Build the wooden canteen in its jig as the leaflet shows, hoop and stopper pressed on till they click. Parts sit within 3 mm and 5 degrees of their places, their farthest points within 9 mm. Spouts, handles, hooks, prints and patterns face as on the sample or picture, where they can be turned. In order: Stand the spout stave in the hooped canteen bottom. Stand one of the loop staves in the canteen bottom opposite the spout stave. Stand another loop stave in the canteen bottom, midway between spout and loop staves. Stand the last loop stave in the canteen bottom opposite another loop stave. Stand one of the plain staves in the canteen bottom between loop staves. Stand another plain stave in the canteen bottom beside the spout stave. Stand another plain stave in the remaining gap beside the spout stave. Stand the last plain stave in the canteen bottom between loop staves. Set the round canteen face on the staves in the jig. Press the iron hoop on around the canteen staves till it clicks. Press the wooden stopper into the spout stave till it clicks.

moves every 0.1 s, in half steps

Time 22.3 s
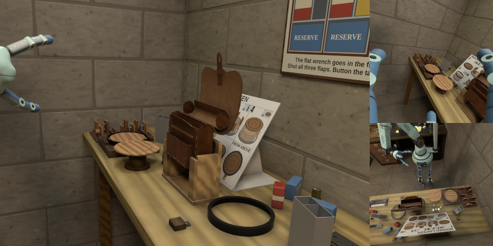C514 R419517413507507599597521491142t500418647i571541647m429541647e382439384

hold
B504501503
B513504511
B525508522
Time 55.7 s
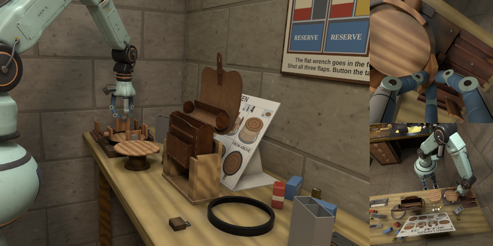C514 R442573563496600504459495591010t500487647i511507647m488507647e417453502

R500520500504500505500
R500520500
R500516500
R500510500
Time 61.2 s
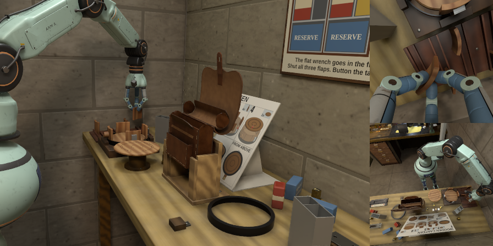C514 R451567588500600500416500555009t500487646i511507646m491506646e420469515

R517490434500612500500
R515488433500612500500
R516490436500608500500
R514490439497600501500
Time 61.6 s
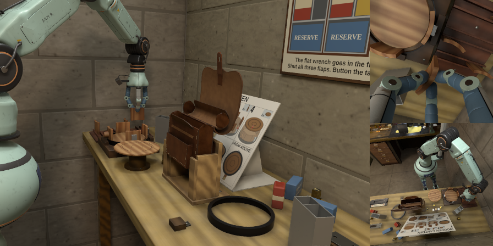C514 R455565573500600501485499599009t500487647i511506646m490506646e421459506

R512492452497580501500
R508494468498554499500
R504498484500526500500
R500500496500508500500
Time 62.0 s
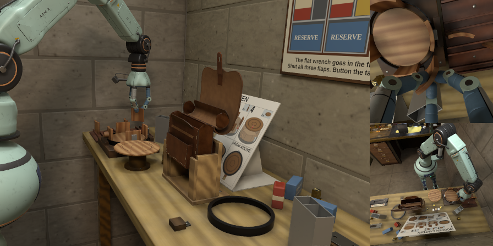C514 R457563565500600500528500596009t500487647i511506646m490506646e421455502

hold
R499500502
hold
hold
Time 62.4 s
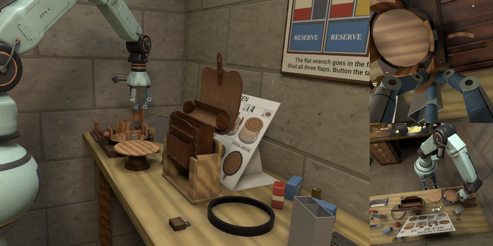C514 R457563566500600500528500596009t500487647i511506646m490506646e421455502

R500508500499500502500
R500518500
R498530499499502502500
R497538496498502504500
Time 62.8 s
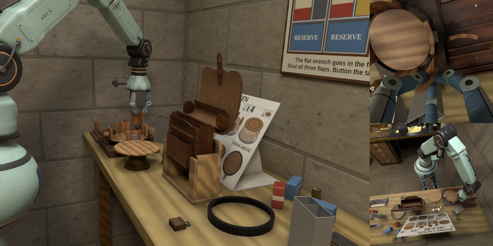C514 R456568565498600499529501596009t500487647i511506646m490506646e422457503

R498536495
R497530492
R497524492
R498520495
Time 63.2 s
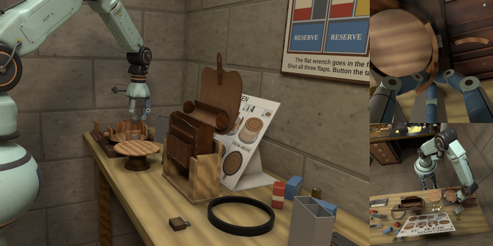C514 R456575564497600499529502596009t500487647i511506646m490506646e424459505

R500518500
R500516500
R500512500
R500508500
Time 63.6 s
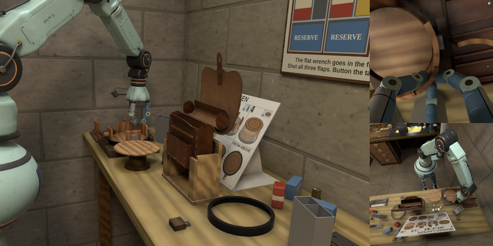C514 R456578564497600499529502596009t500487647i511506646m490506646e424461506

hold
R500502500
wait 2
Rt500502499i499498499m501498499
Rt500501500i499500500m500500501
Rt500498500i502501500m498501500
Rt500496500i504502500m496502500
hold
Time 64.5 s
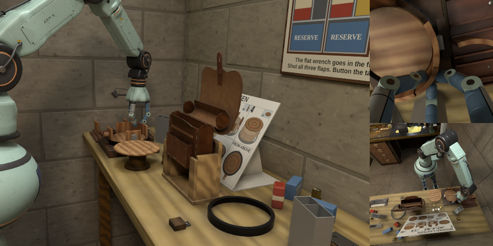C514 R456578564497600499529502596014t500484647i513508646m488507646e424461506

Rt500498500i502501500
Rm498501500
Rm498501500
R500494500t500492500i507504501m492505501
R500484500
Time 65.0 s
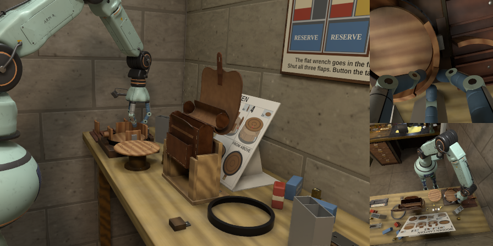C514 R456578564497600499529502596021t500481647i516509646m484509646e424461506

R495472504500508500500m494503500
R485464512500520500500
R468468526499542497500
R448482543500570496500
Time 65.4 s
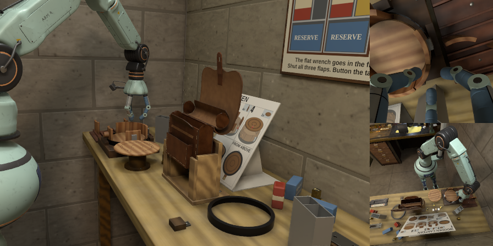C514 R452571567498600499545502589033t500475647i521512647m479512646e421458505

R441502548500588496500
R444520543499592497500
R457530534501582498500
R474528520501562498500
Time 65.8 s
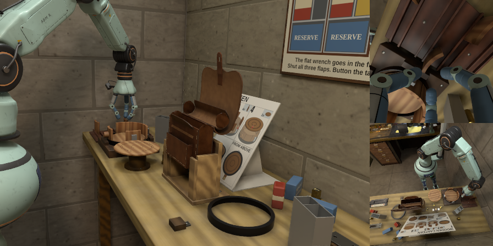C514 R440574576500600499590501543034t500475647i521512647m479512646e416461511

R486520509501536498500
hold
R500502500502502501500
hold
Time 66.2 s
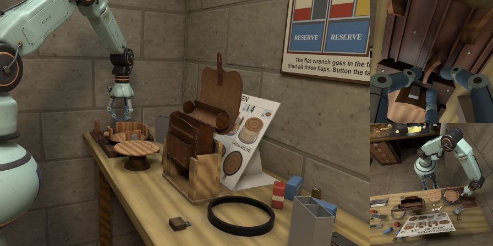C514 R439577577500600500596500528034t500475647i521512647m479512646e415462512

R500500500500500500500
hold
hold
R501508498500502500500
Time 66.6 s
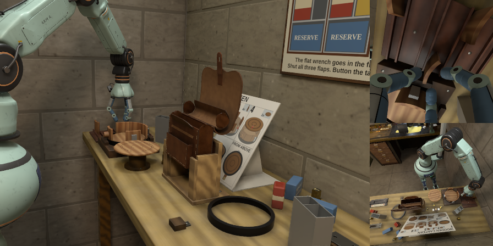C514 R439577577500600500596500528034t500475647i521512647m479512646e415462512

R501518498t500505500i496498500m504498500
R500526500t500504499i495497498m504498499
R500532500t500504500i497498500m503498500
R500526500500502500500t500503499i496497498m503498499
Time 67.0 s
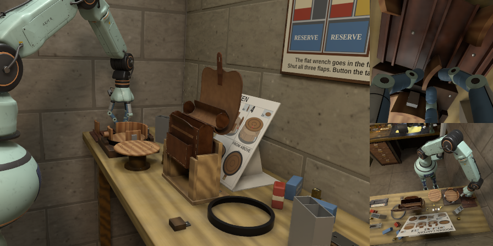C514 R439582577500600500596500527026t500479646i518510646m482511646e416465514

R500516500t500504500i497498500m503498500
R500508500t500504500i496498500m503498500
Rt500504501m503498501
Rt500504501i497499501m503498501
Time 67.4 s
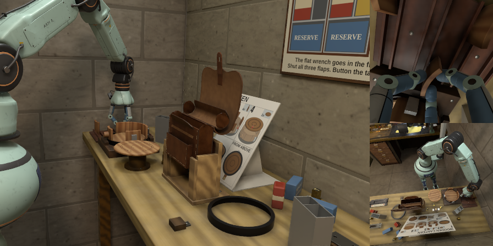C514 R439584577500600500596500526017t500483646i514508646m485509646e417466515

R500500500t500501499i498499499m502499499
Rt500504498i495497498m505497498
hold
Ri496497498m504498498
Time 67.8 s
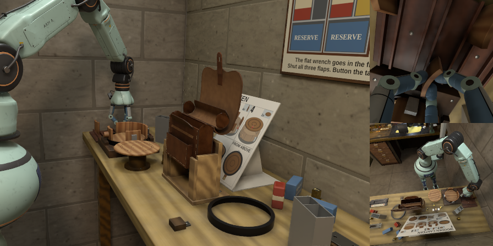C514 R439584577500600500596500526011t500486646i511507646m488507646e417466515

hold
Rt500503499
hold
hold
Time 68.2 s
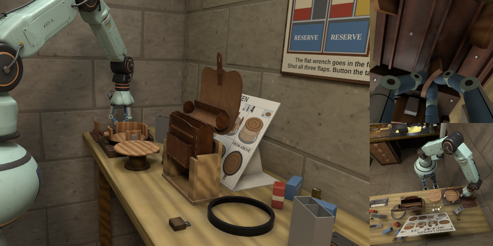C514 R439584577500600500596500526009t500486646i510506645m490507645e417466515

R500492500
R500480500
R500458500500498500500
R501434498500496500500
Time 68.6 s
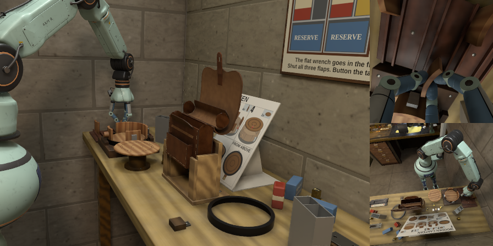C514 R439579577500600500596500527009t500486646i510506645m490507645e416463513

R500414491500486500500
R502412479497476501500
R504430454497464501500
R507456427497454501500
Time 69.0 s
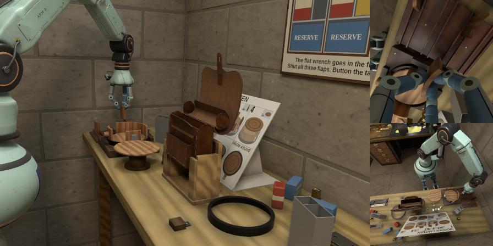C514 R439562572500600499590500544009t500486646i510506645m490507645e413452504

R509480405497450501500
R510494395496450503500
R511498388496450503500
R510500390496450503500
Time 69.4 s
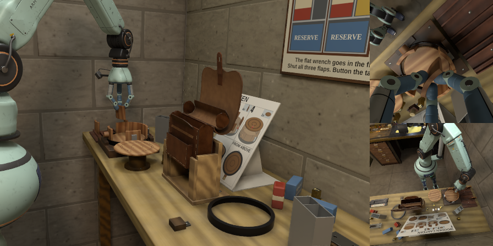C514 R442559549500600498567501574009t500486646i510506645m490507645e412442490

R509506398496452503500
R509514410496454503500
R507518440499466502500
R503518468499478502500
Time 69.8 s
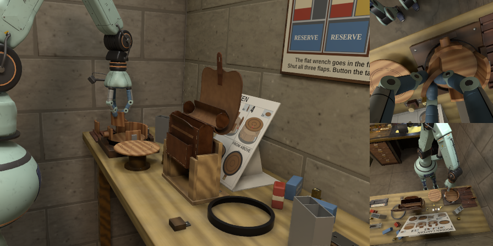C514 R444562530499600498540502592009t500486646i510506645m490507645e412437481

R500512487497488501500
hold
R500500500
hold
R500502500
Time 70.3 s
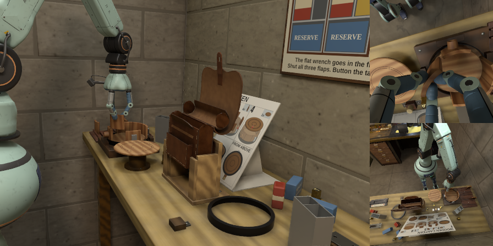C514 R444563528499600496535504594009t500486646i510506645m490507645e412437481

R502508501498502499500
R501516503496502500500
R500530504493502501500
R502538505493502501500
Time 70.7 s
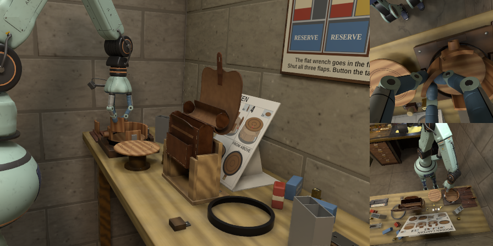C514 R444567529499600493536507593009t500486646i510506645m490507645e414440484

R503536506
R503530508
R502524505
R501520503
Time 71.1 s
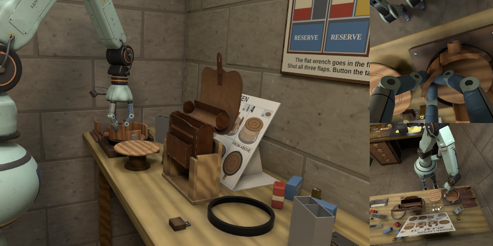C514 R444574530499600492536508593009t500486646i510506645m490507645e417444490

R502518501
R500518500
R500512500
R500508500
